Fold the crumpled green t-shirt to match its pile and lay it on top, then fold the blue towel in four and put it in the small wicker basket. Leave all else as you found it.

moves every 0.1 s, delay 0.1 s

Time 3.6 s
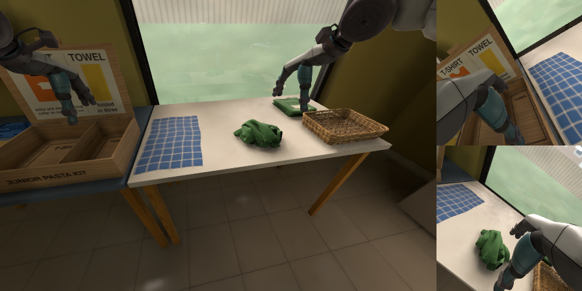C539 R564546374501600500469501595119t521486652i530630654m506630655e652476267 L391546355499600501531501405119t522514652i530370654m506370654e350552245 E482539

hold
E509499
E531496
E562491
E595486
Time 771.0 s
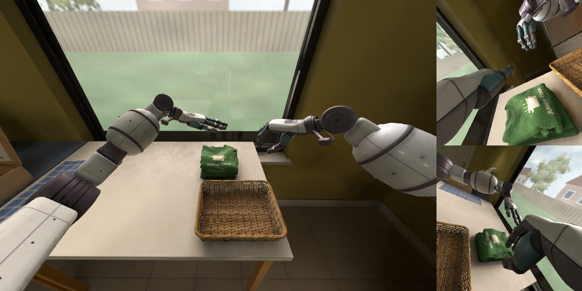C535 R550586371472594520423466554025t521535653i530580655m506581654e653575263 L482597409529596506406529481044t591390603i535333631m506318634e396584307 E500535

Lt454609552i494537523m500545519
Lt426594530m500535512
Lt443553510m500519505
Lt474526497m500510502
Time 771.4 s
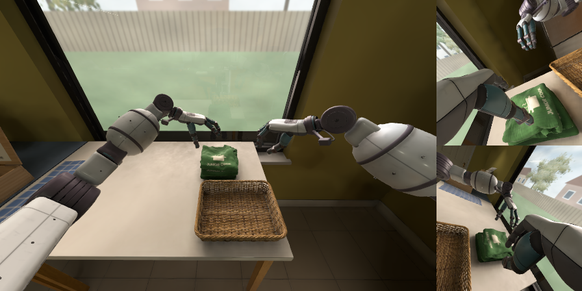C535 R550586371472594520423466554025t521535653i530580655m506581654e653575263 L482597409529596506406529481116t534503655i530369653m506364654e396584307 E500535

Lt488510497
hold
hold
B500502500
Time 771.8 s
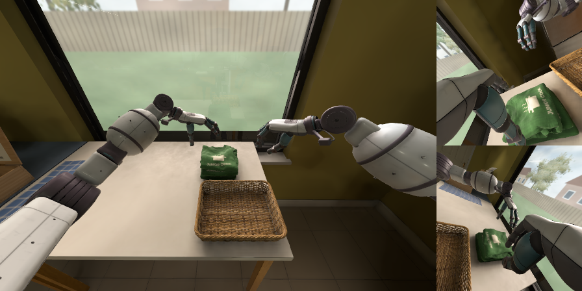C535 R550586371472594520423466554025t521535653i530580655m506581654e653575263 L482597409529596506406529481119t522513652i530370653m506369655e396583307 E500535

Lt499501500 B499504500
B499507500
B499510500
B498512500
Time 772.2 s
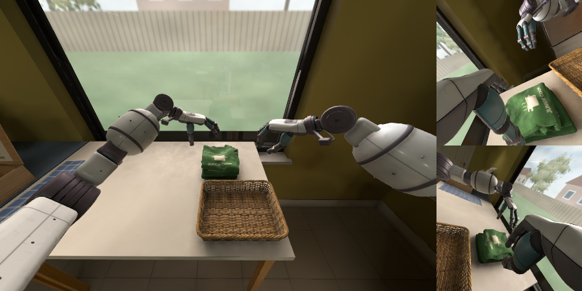C535 R550586371472594520423466554025t521535653i530580655m506581654e653575263 L482597409529596506406529481119t522514652i530370653m506369655e396584307 E500535

B497514500
B497517500
B497519500
B497521500
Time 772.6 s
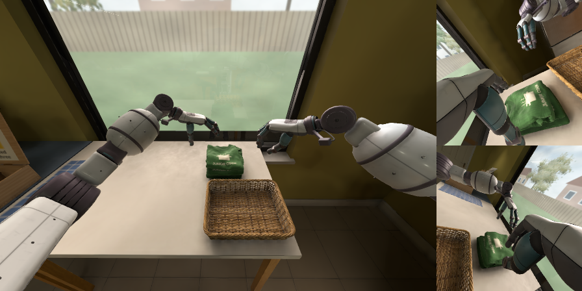C535 R550586371472594520423466554025t521535653i530580655m506581654e653575263 L482597409529596506406529481119t522514652i530370653m506369655e396584307 E500535

B497523500
B496525500
B496527500
B496529500
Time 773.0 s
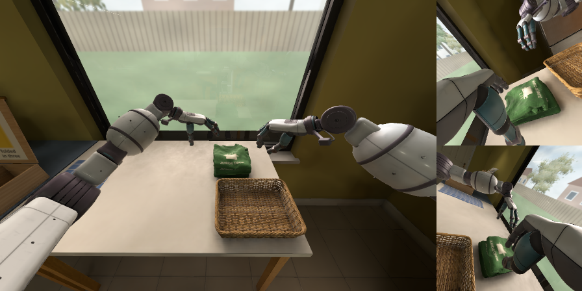C535 R550586371472594520423466554025t521535653i530580655m506581654e653575263 L482597409529596506406529481119t522514652i530370653m506369655e396583307 E500535

B495531500
B495533500
B495534500
B495535500
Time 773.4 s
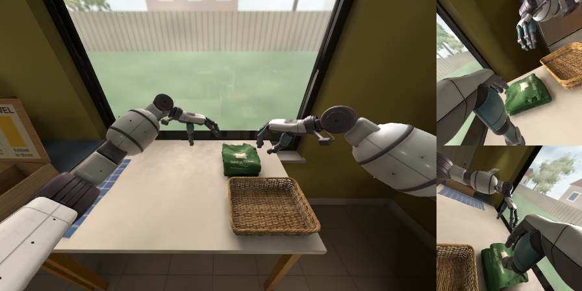C535 R550586371472594520423466554025t521535653i530580655m506581654e655575263 L482597409529596506406529481119t522514652i530370653m506369655e398584307 E500535

B494536500
B494537500
B494538500
B494539500
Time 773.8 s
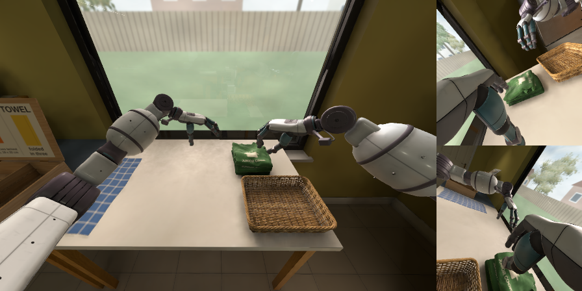C535 R550586371472594520423466554025t521535653i530580655m506581654e653575263 L482597409529596506406529481119t522514652i530370653m506369655e396584307 E500535

B494540500
B494540500
B494540500
B494541500
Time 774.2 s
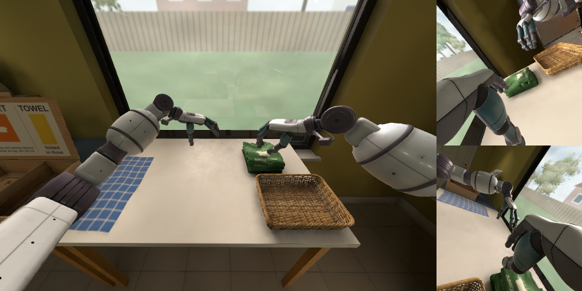C535 R550586371472594520423466554025t521535653i530580655m506581654e655575263 L482597409529596506406529481119t522514652i530370653m506369655e398584307 E500535

B494541500
B494540500
B494539500
B494539500
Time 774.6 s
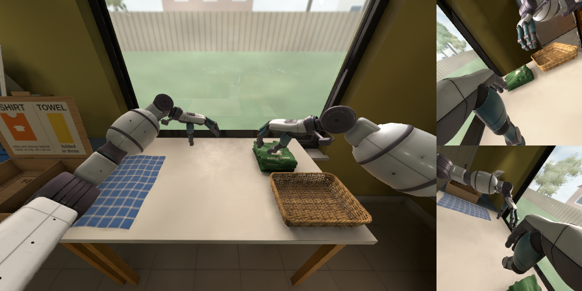C535 R550586371472594520423466554025t521535653i530580655m506581654e653575263 L482597409529596506406529481119t522514652i530370653m506369655e396584307 E500535

B494539500
B494538500
B494537500
B494535500
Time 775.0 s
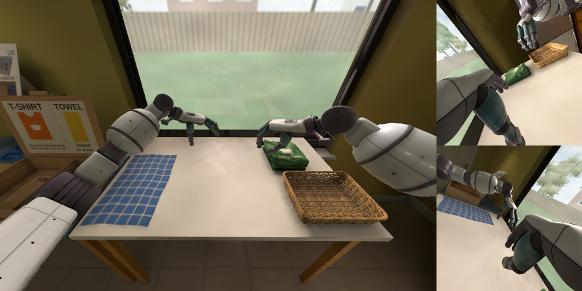C535 R550586371472594520423466554025t521535653i530580655m506581654e653575263 L482597409529596506406529481119t522514652i530370653m506369655e396584307 E500535

B495534500
B495533500
B495531500
B495529500
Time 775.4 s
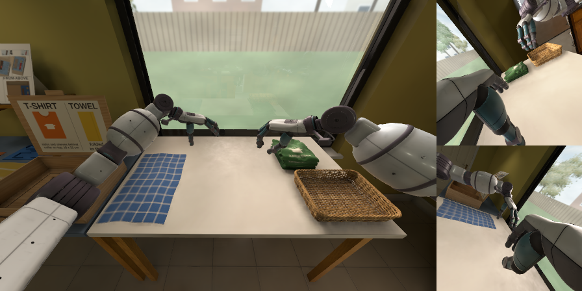C535 R550586371472594520423466554025t521535653i530580655m506581654e655575263 L482597409529596506406529481119t522514652i530370653m506369655e398584307 E500535

B496528500
B496526500
B496524500
B497522500
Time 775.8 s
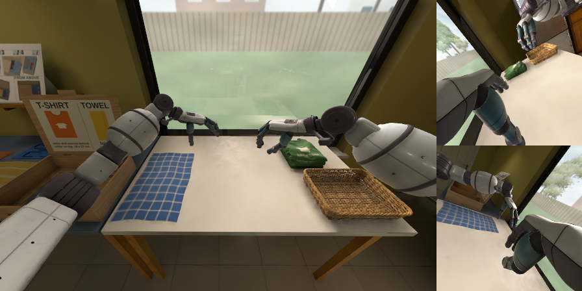C535 R550586371472594520423466554025t521535653i530580655m506581654e653575263 L482597409529596506406529481119t522514652i530370653m506369655e396584307 E500535

B497520500
B497517500
B498515500
B498512500
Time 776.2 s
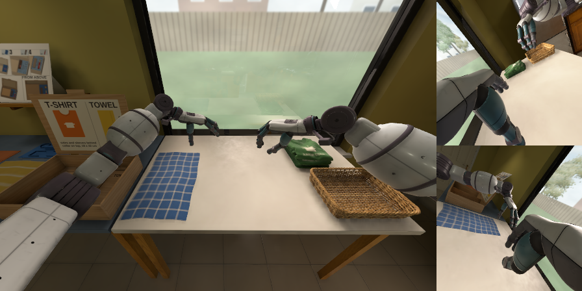C535 R550586371472594520423466554025t521535653i530580655m506581654e653575263 L482597409529596506406529481119t522514652i530370653m506369655e396584307 E500535

B499510500
B499508500
B499505500
hold
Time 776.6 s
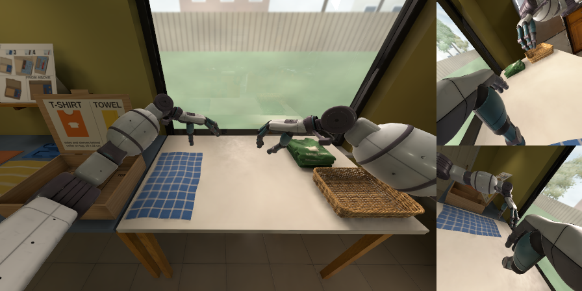C535 R550586371472594520423466554025t521535653i530580655m506581654e654575263 L482597409529596506406529481119t522514652i530370653m506369655e397584307 E500535

hold
hold
hold
hold
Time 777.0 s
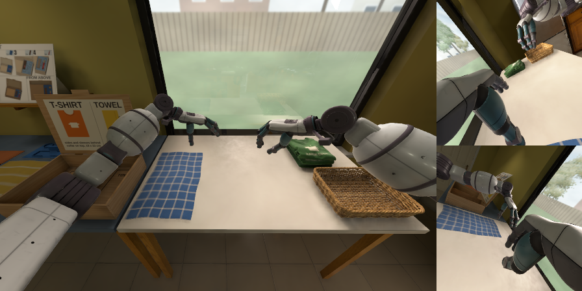C535 R550586371472594520423466554025t521535653i530580655m506581654e653575263 L482597409529596506406529481119t522514652i530370653m506369655e396584307 E500535

hold
hold
hold
hold
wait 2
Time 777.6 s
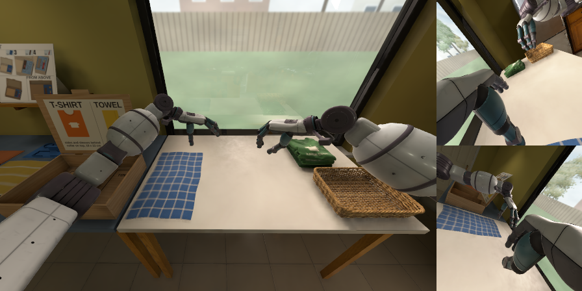C535 R550586371472594520423466554025t521535653i530580655m506581654e653575263 L482597409529596506406529481119t522514652i530370653m506369655e396583307 E500535

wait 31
R497502508500499500500t500498500i500502500m500501500 L498501490500501501500t500493502i500506502m500502500
R493504517500499499500t500495500i500505500m500505500 L496503478t500490502i500510502m500506500
R487507527499498499500t500494500i500506500 L494505467500502502500t500487501i500512501m500509500
R483508534499497498500t500496500i500504500m500504500 L492506459499503503500t500488500i500512500m500511500
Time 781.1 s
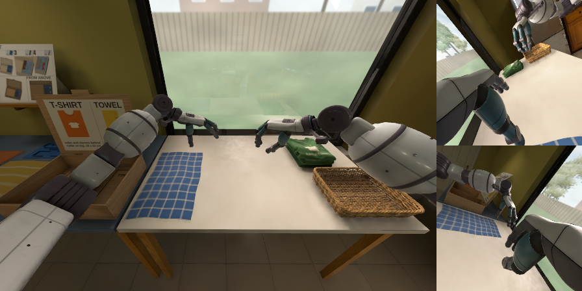C535 R549587374472594519423466554028t521534653i530582655m506582654e650577266 L481597404528596506406528482115t522509653i530375655m506371655e393585305 E500535

R480510535499497498500 L492506457499503503500t499490500i500509500m500511500
R480510534500497498500 L493507457499503503500t499490500i500509500m500511500e473505478
R479510532500497498500 L494507458498503503500t500490500i500510500m500511500e475503479
R478510531500497498500 L494506460498503503500t500489500i500510500m500511500e478503480
